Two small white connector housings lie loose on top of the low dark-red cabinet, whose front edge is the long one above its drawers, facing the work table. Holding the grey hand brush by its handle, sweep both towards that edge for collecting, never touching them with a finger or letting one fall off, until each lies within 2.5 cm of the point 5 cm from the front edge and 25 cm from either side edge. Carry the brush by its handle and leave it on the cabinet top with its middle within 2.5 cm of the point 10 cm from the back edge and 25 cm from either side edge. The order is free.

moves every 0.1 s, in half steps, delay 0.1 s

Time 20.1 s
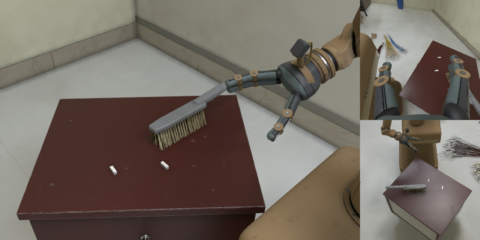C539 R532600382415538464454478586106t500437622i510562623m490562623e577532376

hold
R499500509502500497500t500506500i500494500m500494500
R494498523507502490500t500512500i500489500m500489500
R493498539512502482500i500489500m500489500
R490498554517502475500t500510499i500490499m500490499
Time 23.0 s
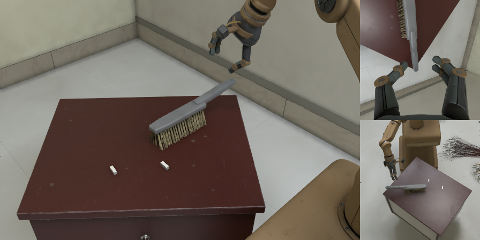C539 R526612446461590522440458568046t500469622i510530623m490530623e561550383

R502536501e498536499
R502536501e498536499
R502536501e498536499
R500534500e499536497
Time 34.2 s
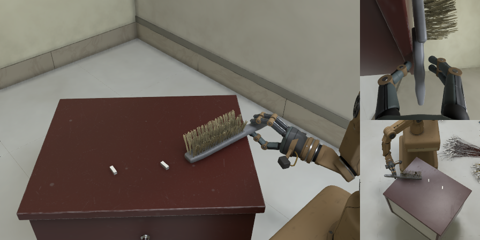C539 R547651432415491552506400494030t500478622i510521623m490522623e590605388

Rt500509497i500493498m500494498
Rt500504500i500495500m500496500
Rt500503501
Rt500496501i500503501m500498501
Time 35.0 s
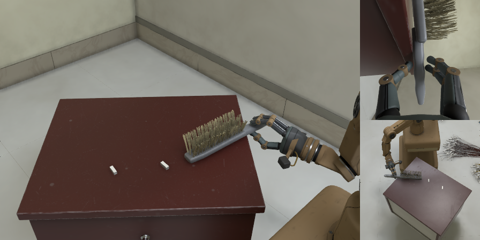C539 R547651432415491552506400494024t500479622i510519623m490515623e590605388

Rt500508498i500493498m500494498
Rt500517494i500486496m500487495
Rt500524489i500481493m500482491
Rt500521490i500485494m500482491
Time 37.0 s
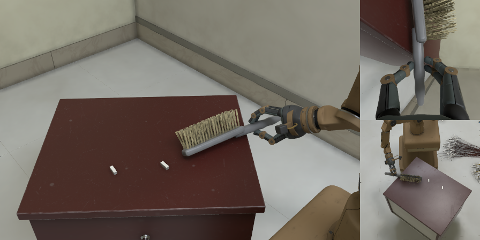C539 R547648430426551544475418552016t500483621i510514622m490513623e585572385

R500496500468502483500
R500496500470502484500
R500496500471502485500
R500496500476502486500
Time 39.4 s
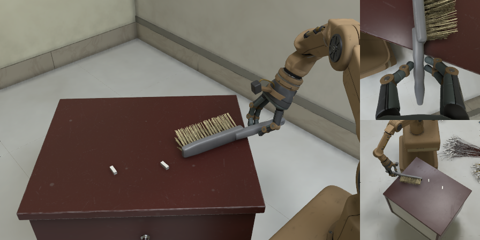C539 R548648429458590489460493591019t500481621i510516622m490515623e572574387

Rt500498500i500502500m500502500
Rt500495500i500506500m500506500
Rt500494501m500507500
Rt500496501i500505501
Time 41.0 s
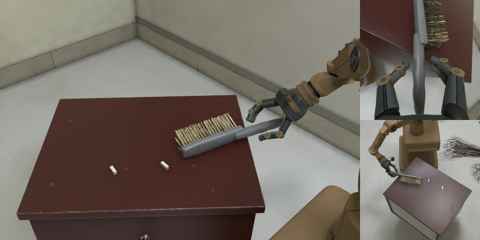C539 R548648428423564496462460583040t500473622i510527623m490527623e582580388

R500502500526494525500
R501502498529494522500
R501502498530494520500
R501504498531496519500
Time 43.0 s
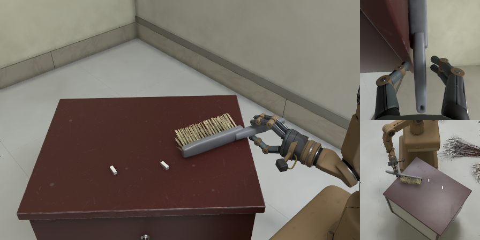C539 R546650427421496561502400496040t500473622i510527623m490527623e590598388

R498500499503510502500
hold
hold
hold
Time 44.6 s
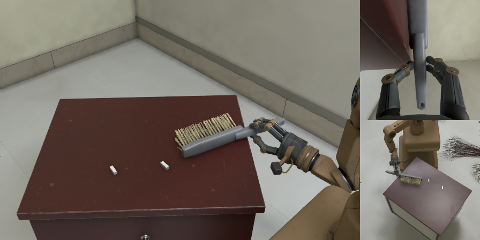C539 R546650427425494566503400494020t500482623i510517623m490516623e589600389

Rt500508497i500496499m500495498
Rt500518493i500490496m500488495
Rt500525488i500484493m500481493
Rt500524488i500483492m500481492
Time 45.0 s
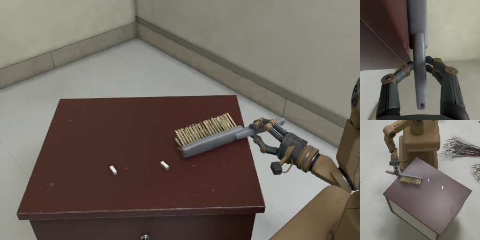C539 R546650427425494566503400494017t500484622i510515623m490515623e589600389

Ri500482492
hold
hold
R500486500497500498500
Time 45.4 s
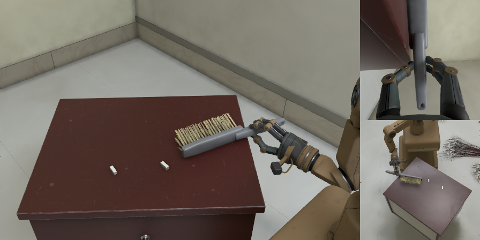C539 R546650427425494566503400494016t500484622i510515623m490514623e589600389

R500470500489502495500
R498460503481500492500
R495458504473500489500
R493460503470500487500
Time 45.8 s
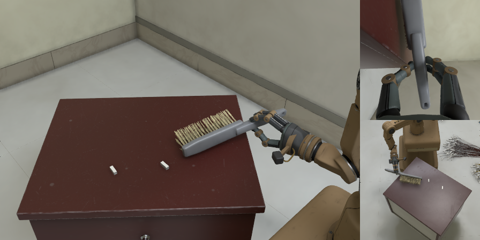C539 R546643427425505566498400504016t500484621i510514623m490515623e588590389

R491464503470498487500
R488470507469498489500
R488474507468498490500
R487476505467498492500
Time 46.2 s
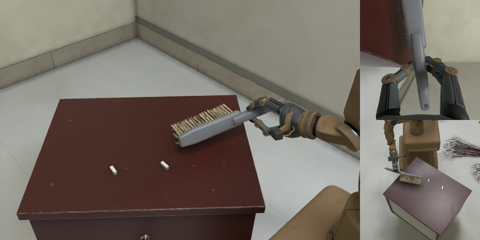C539 R544637428427528562487405528016t500484621i510515623m490515623e584570384

R486478507467498492500
R484478509470500491500
R484480509470500491500
R484482509468500493500
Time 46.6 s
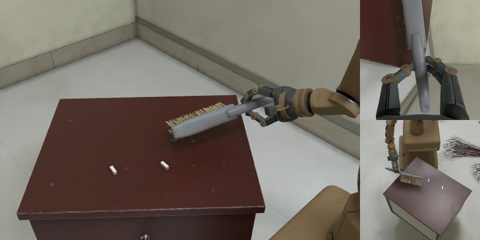C539 R541632429429547552480415549016t500485621i510515623m490515623e578559378

R484486509470500494500
R486488510475500495500
R486488510478500497500
R484490509478502497500
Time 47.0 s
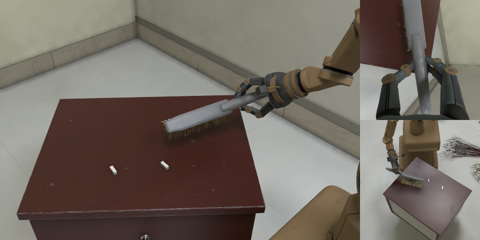C539 R537630431432561541475429565016t500485621i510515623m490515623e575554374

R484490509478502497500
R484490509479500498500
R484492509479500498500
R483494510479502498500t500522489m500480491
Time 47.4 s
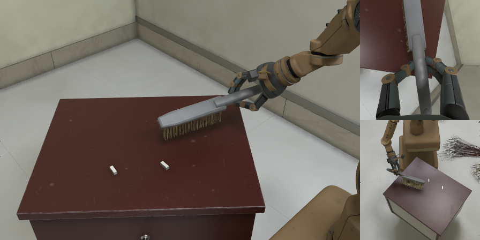C539 R534628432434569531473441576016t500485621i510515623m490515623e572554374

R480494511481502497500
R478494511481502497500
R475494512481502497500
R478494511484504499500
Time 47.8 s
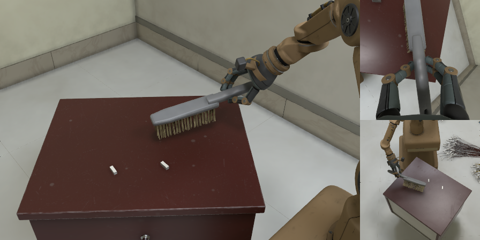C539 R529627434438575521472454584016t500484621i510515623m490515623e569557376

R482496509488504499500
R491498506
hold
hold
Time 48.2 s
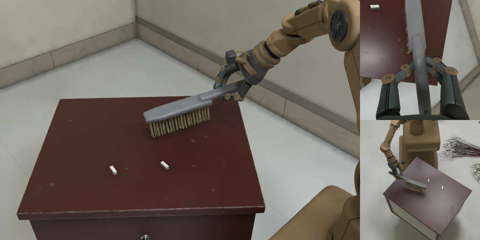C539 R526627436440578517473460588016t500484621i510515623m490514623e567560379

R487486494499500502500
R470476487499498502500t500522490i500481491m500481492
R449474480500496500500
R428478471503496499500
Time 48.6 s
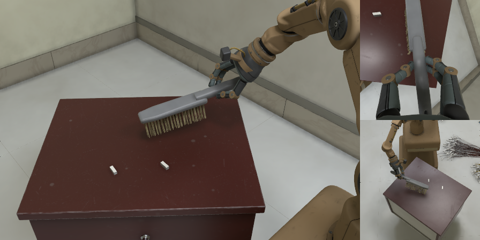C539 R522624434440578516472460587016t500484621i510515623m490514623e565558377

R413488465508490503500
R407500463510484507500
R407514466508480506500
R411528471507478504500
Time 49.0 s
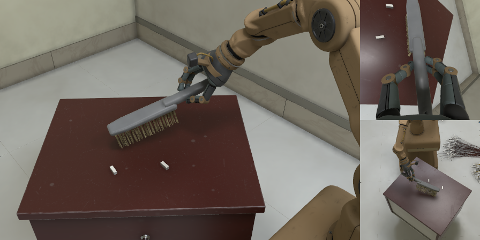C539 R502623426438577515465455582016t500484622i510515623m490514622e557556373

R430540479504482505500
R455548484502488504500
R481548489504496498500
R497544491507504490500
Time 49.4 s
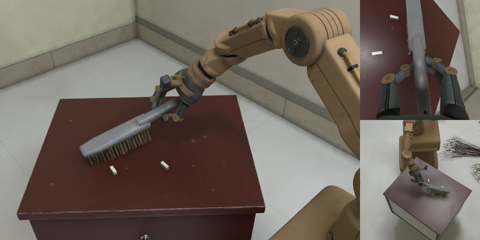C539 R489632421436576511456452576016t500484622i510514623m490514623e549562375

R507536483507508490500
R512524475506506492500
R516512472502500494500
R515504474501492496500t500525488i500484493m500484493
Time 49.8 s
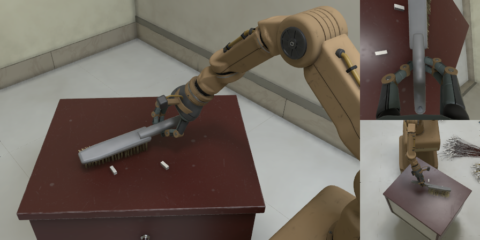C539 R490639417441579517456452576016t500483623i510513621m490513622e547562373

R510502482501480498500
R503500492500470500500
R500500500498466499500
R499502502498464499500i500485494
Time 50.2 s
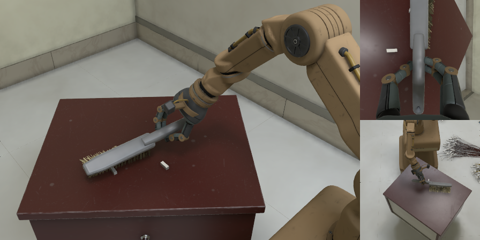C539 R492639414440579507444451567016t500482623i510513621m490513622e548561373

R499502502500462500500
R499500502500464500500
R501500503501464498500
R499500502501464498500
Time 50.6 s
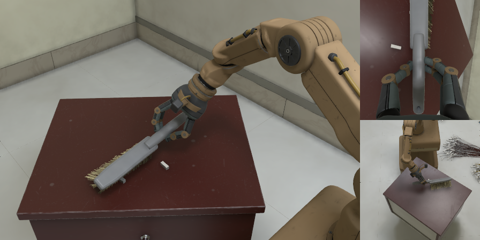C539 R491639414440579491428452550016t500482623i510513621m490513622e548567378

R499500502500470500500
R502500501500474500500
R502500501500482500500t500526487i500486495
R502500501500490500500
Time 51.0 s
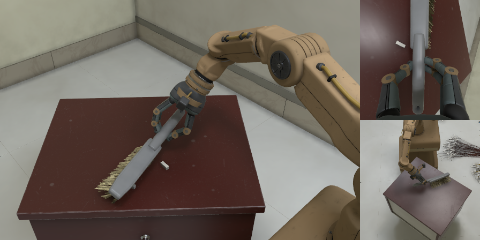C539 R491639414444580478419452533016t500482623i510513621m490513622e547576381

R502500501501494498500
R501498498501494498500
R497486491498498499500
R494474484496504502500
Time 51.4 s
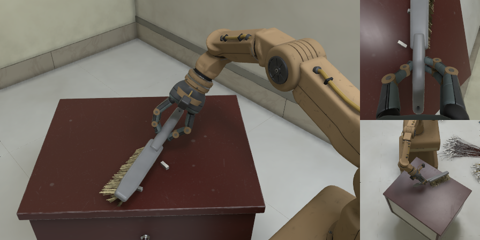C539 R491638413445580475417452529016t500482623i510513621m490513622e547578382

R496472481494514505500
R504474476494524508500
R511478476497530512500
R516480480497532515500
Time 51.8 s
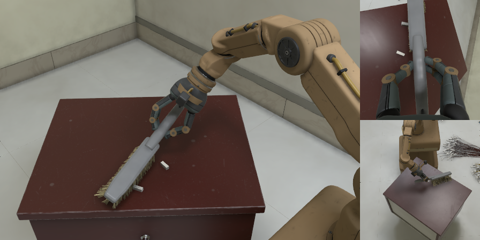C539 R491633409438576480424449541016t500484622i510514622m490514622e548569379

R520484482498534513500
R520488482499534512500
R521490483500534510500t500523488i500483493m500482493
R520492485500536510500
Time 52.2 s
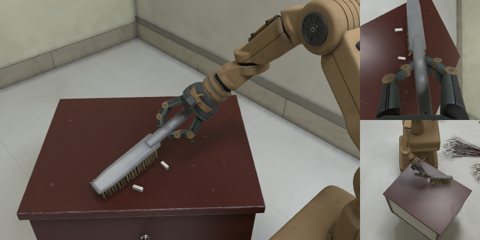C539 R495629405428569498443442558016t500484622i510515623m490515623e553556371

R520494485502536508500
R521494487501536506500
R520494489499536504500i500481491m500481492
R518496491499536502500
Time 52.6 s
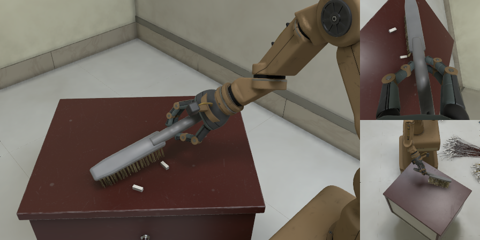C539 R499628403427566520464439570016t500485622i510515623m490515623e556549364

R520496492497536501500
R520496492496536499500
R517498492493536500500
R518500495490538500500
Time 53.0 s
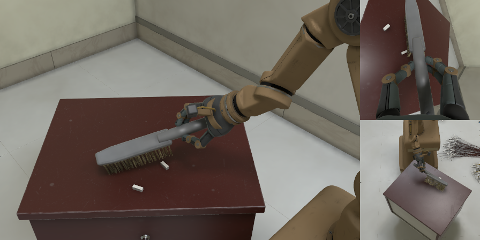C539 R503627401436567537484440579016t500485622i510515623m490515623e557545357

R518500495490538500500
R518500495490536500500
R518502498489536502500
R518502498488536504500
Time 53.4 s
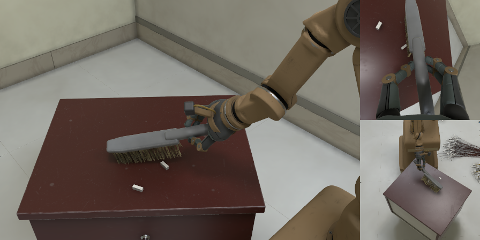C539 R508628400448570549506446584016t500485622i510515623m490515623e556543352

R518504498489534505500
R517504500491534503500
R514506500493530503500
R510508500496522502500
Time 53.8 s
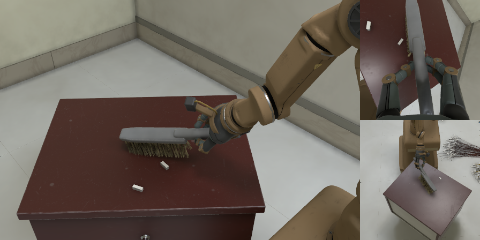C539 R511629399460573555529453584016t500485622i510515623m490515623e556542349

R506506502498516503500
R503502502499510502500
hold
R500500500
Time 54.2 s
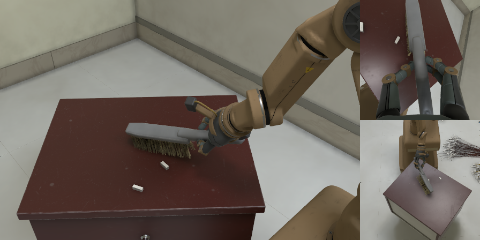C539 R513630400465574558538455581016t500485622i510515623m490515623e554543349

hold
R500500500501500503500
hold
hold
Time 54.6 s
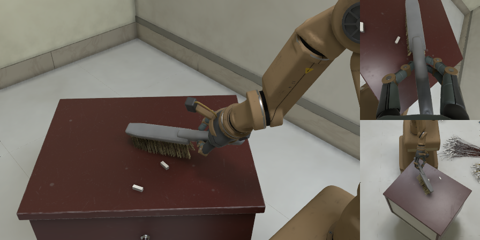C539 R513630399465574558538455581016t500485622i510515623m490515623e554543349

R502512501497502501500
R506526499494506501500
R504534493492510502500
R499534487488510499500
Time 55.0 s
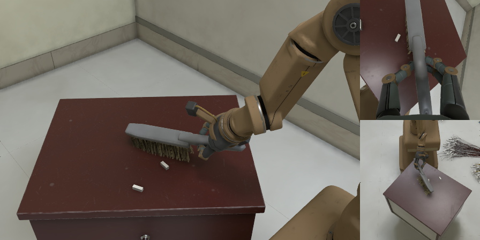C539 R513634399466575557540457581016t500485622i510515623m490515623e552544351

R488522475490506500500
R481510460
R473502450500502500500
R468500447500504500500
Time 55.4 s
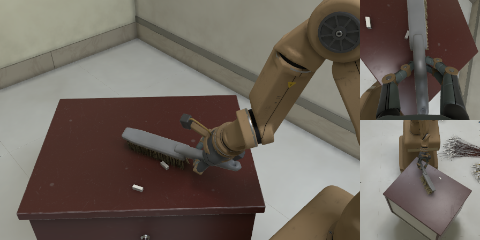C539 R510638392468578555544461581016t500484622i510515622m490515623e548546350

R467500446
R465500445497502501500
R467500446498504499500
R469502453
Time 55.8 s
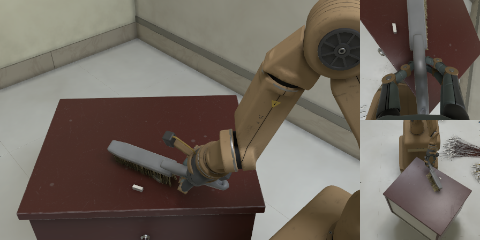C539 R503638380470577556547461579016t500484622i510515622m490515623e543547343

R479500467497502501500
R488498482
R501490503499498502500
R512480518499496504500
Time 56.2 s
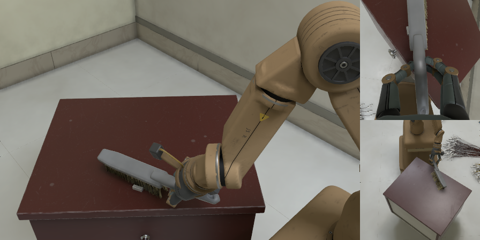C539 R499638374471578556548461579016t500484622i510515622m490515623e541547338

R518464527503496507500
R520452528503498507500
R516450523504498505500
R510454517504498505500
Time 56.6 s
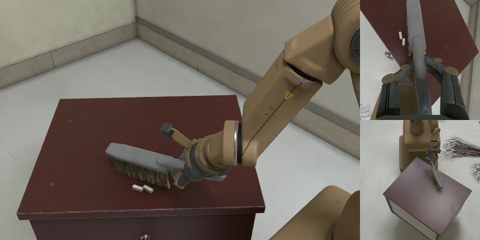C539 R503630379466576556547462579016t500484622i510515622m490515623e549543339

R507466512
R504480508
R502490504
hold
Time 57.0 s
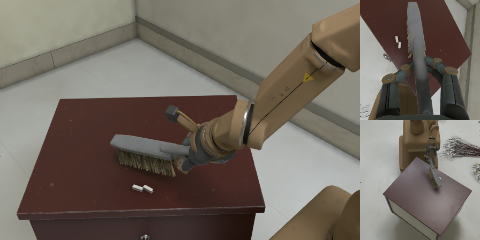C539 R504624381465575557547462579016t500484622i510515623m490514622e556540339

hold
hold
hold
R499498502502500501500
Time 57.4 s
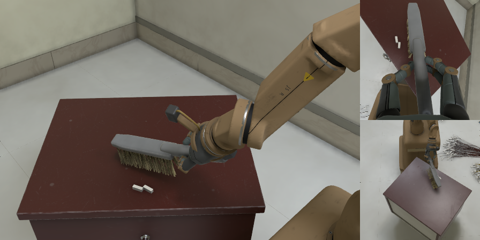C539 R504624381465574557547462579016t500484622i510515623m490514622e556540339

hold
R501498503501500503500
hold
hold
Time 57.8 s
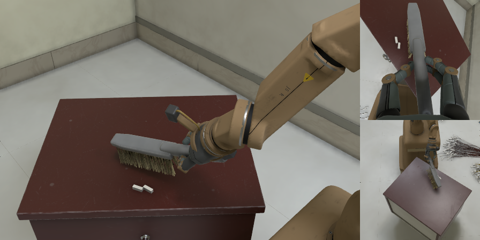C539 R504624381465574557547462579016t500484622i510515623m490514622e556540339

R500498500502500501500
R501496503
R499492519502500501500
R500486539
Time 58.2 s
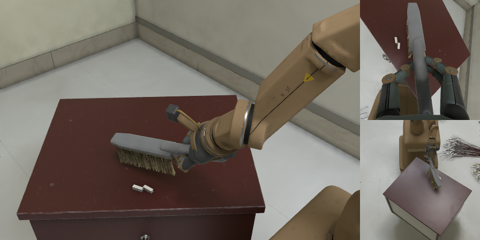C539 R504623382465574558547461579016t500484622i510515623m490514622e556540339

R499482562499498504500
R494482583497496508500
R491484598492496512500
R489486606489494517500
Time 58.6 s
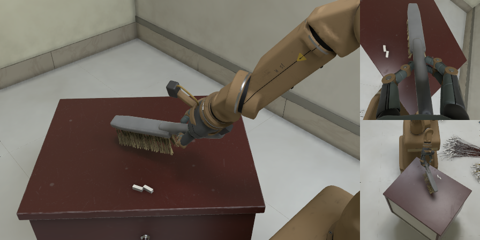C539 R503621396461574555547465581016t500484622i510515623m490514622e557541343

R485490608488494521500
R482494609491494523500
R475500609493492524500
R470508605496492524500t500522489i500480490m500482493
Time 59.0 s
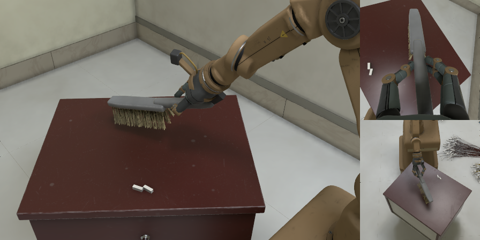C539 R499621419448573545547480586016t500484622i510515623m490514622e554546357

R470524593498492518500
R473536579498492513500
R478540553499496509500
R487540530499498504500
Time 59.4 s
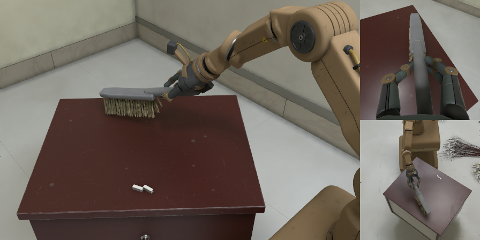C539 R493628437438568539543488589016t500484622i510515623m490514622e550560373

R493538514499498502500
R494536508497500501500
R497528505498500499500
R499520502498500499500
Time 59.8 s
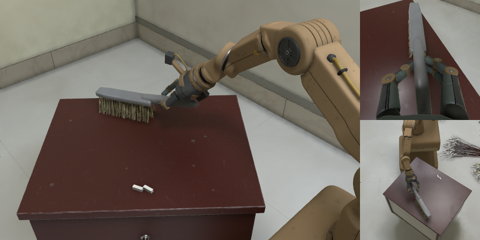C539 R491636440438569537542489590016t500484622i510515622m490514623e548568379

R500510500
hold
hold
hold
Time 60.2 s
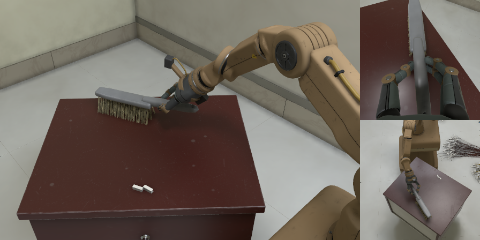C539 R491638440438569537542490590016t500484622i510515622m490515623e548570379

hold
Rt500512496i500490496m500491497
Rt500501500i500499500m500499500
Rt500499500i500501500m500501500
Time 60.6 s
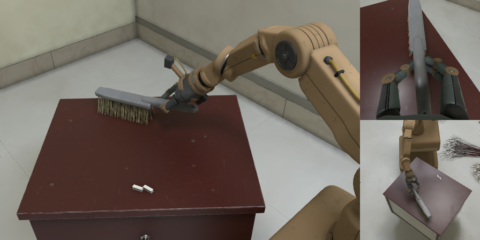C539 R491638440438569537542490590017t500484622i510515622m490515623e548570379

R502502501t500499500i500501500m500502500
Rt500499500i500502500m500502500
Rt500498500i500502500m500502500
R500500500i500502500m500502500
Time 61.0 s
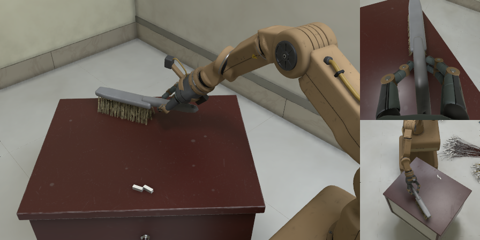C539 R491638440438569537542490590021t500482622i510518622m490517623e548570379

hold
Rm500502500
Rt500499500
Ri500501501m500502500
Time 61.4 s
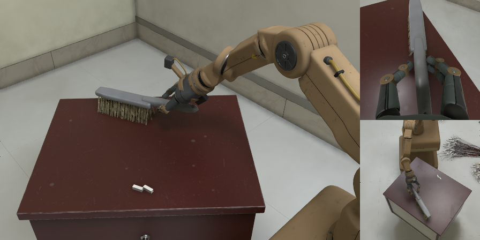C539 R491638440438569537542490590025t500480622i510519622m490519623e548570379

Rt500499500
Rt500499500
Ri500501500
hold
